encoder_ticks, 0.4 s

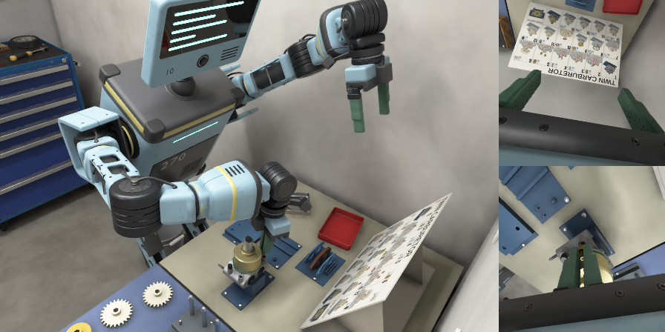R joints 128 20 -99 93 -81 88 5, 504 -70 128, -3 -7 -100, 92 -39 0, 7. L joints 153 9 -84 44 -85 107 -144, 622 125 473, 32 0 -95, 0 100 0, 110. Torso joints 383. Base. Camera 894 -598 833, -54 62 -57, 74 67 3
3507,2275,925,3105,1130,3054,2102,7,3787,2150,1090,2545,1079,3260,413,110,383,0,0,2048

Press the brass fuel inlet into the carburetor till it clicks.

3501,2270,918,3101,1123,3052,2108,0,3787,2150,1090,2545,1079,3260,413,110,383,0,0,2048
